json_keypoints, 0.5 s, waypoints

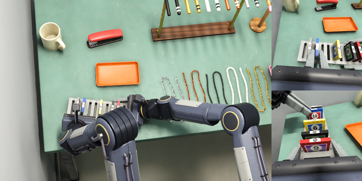R 501 270 19, 6 87 -49, 100 -7 0, 77. L 484 382 67, 73 -5 -68, -7 -100 -1, 12. Camera -76 258 1624, 39 -4 -92, 2 -100 5
{"right": {"points": [493.5, 165.6, 77.7, 452.5, 273.6, 19.2, 549.5, 266.6, 19.1]}, "left": {"points": [396.7, 387.5, 148.9, 482.9, 366.0, 66.7, 485.1, 397.7, 66.9]}}

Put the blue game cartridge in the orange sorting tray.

{"right": {"points": [493.6, 165.3, 77.1, 440.9, 274.1, 18.6, 560.9, 265.5, 18.3]}, "left": {"points": [399.3, 387.3, 146.4, 486.0, 371.8, 64.3, 487.4, 391.7, 64.4]}}
